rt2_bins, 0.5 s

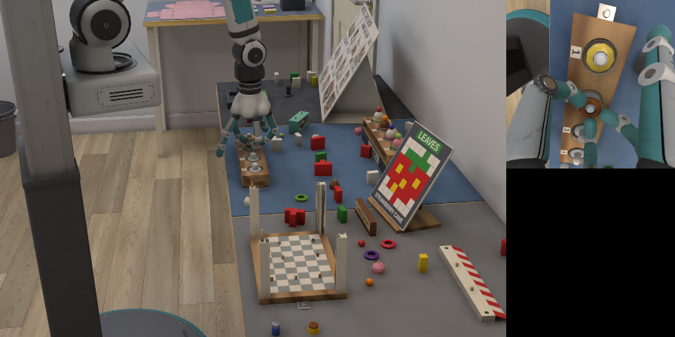R 420 28 45, 0 0 -100, 53 -85 0, 26, tips 0 -22 133, 102 -33 139, 12 17 132, -12 16 132, -93 -30 143. Base. Camera -121 -1567 756, 29 86 -42, 94 -33 -3

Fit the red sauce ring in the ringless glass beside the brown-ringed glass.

0 128 128 129 128 128 128 193 128 121 128 133 126 125 132 133 128 124 134 128 118 125 122 128 128 128
